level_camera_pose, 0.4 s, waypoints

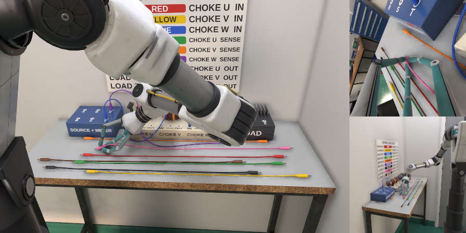R -289 598 830, -76 64 5, 64 76 -4, 8, tips 0 -13 200, 7 5 199, -8 4 199. Base. Camera 616, -2 50 87, 100 3 0
R428649458424564505564576496008t500500500i500500500m500500500 B500500500

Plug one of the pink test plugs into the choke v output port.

R429642458424565504565576496000t500513495i485491494m515492494 B501500500
